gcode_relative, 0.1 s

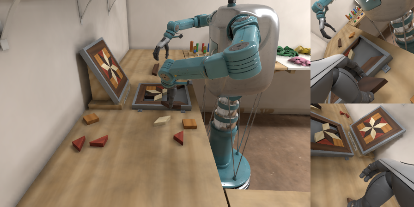R 417 -279 143, 0 0 -100, 81 59 0, 62, tips 15 8 125, 22 85 125, 4 86 125. L 360 260 70, 0 0 -100, 2 100 0, 36, tips 15 -20 124, 21 -70 125, 4 -71 125. Base. Camera 390 1122 519, 5 -88 -47, -100 -5 0

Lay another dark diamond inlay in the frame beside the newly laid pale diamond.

T1 G91 G1 X0.0 Y0.0 Z0.0 A0.0 B0.0 C0.0 S62.7
T2 G91 G1 X3.5 Y-24.6 Z-0.5 A0.5 B0.0 C-6.8 S21.1
